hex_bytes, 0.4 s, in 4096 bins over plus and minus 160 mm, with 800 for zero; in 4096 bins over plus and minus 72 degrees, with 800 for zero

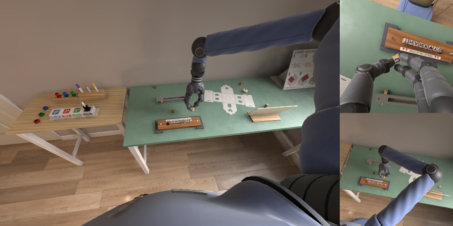R 147 615 543, -2 97 -25, -95 -9 -28, 2, tips 0 -14 176, 15 16 179, -15 5 176. Base. Camera 1506, 0 78 62, 100 0 0

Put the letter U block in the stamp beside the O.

886D9A8B18BD8944EDFFF800800800800800800800800800800800800
